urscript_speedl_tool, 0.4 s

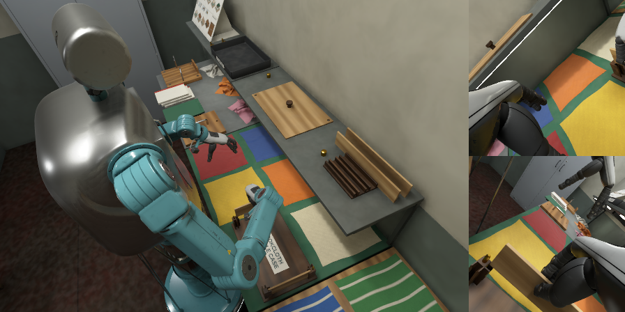R -38 937 603, -4 99 10, -37 -10 92, 0, tips 15 38 124, 20 53 126, 4 54 125. L -155 840 790, 0 100 0, -94 0 -35, 96, tips 15 12 123, 21 -106 124, 4 -106 125. Base. Camera 1064, -9 73 68, 99 12 0

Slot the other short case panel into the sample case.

speedl(in_tool([0.001, -0.004, 0.008, 0.00, 0.00, 0.00]), a=5) # right
rq_move(255) # right
set_thumb([0.000, 0.000, 0.000]) # right
set_index([0.000, 0.000, 0.000]) # right
set_middle([0.000, 0.000, 0.000]) # right
speedl(in_tool([0.000, 0.000, 0.000, 0.00, 0.00, 0.00]), a=5) # left
rq_move(0) # left
set_thumb([0.000, 0.000, 0.000]) # left
set_index([0.000, 0.000, 0.000]) # left
set_middle([0.000, 0.000, 0.000]) # left
set_base([0.000, 0.000, 0.000])
